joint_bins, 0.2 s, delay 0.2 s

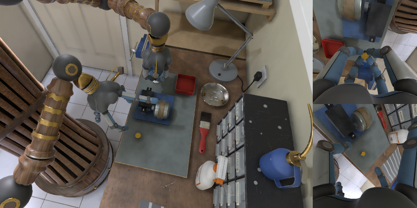R joints -5 37 -75 118 6 -110 143, 457 254 195, 53 21 -82, 51 -85 12, 109, tips 0 -65 179, 144 0 159, 0 64 179, -146 0 157. L joints -80 -58 88 128 62 -108 101, 437 494 171, 0 0 -100, -23 -97 0, 18, tips 0 19 178, 19 0 178, 0 -18 178, -18 0 178. Torso joints 492. Camera 722 25 876, -24 43 -87, 83 55 4

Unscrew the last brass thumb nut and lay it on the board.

109 131 133 115 125 130 148 143 128 128 128 128 128 128 128 128 128 128 128 128 130 117 122 119 134 143 56 4 128 128 128 128 128 128 128 128 128 128 128 128 129
